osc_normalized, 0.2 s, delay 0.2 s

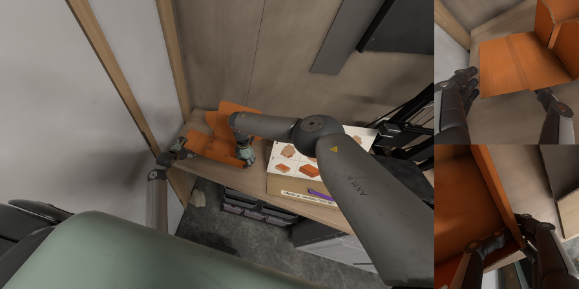R 588 -12 47, 3 -19 -98, -34 -92 17, 2, tips 0 1 138, 23 14 146, 0 21 146, -23 8 143. L 598 328 55, 82 -2 -57, -29 -88 -38, 98, tips 0 56 146, 23 -59 147, 0 -59 148, -23 -59 147. Base. Camera 125 20 718, 62 17 -76, 26 -97 0

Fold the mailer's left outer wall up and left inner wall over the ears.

[0.000, 0.000, 0.000, 0.000, 0.000, 0.000, 1.00, 0.000, 0.000, 0.000, 0.000, 0.000, 0.000, 0.000, 0.000, 0.000, 0.000, 0.000, 0.000, -0.001, -0.024, 0.002, -0.034, 0.022, 0.000, 0.03, 0.000, 0.018, 0.002, 0.000, 0.000, 0.000, 0.000, -0.001, -0.007, 0.000, 0.000, 0.000, 0.000, 0.000, 0.000]
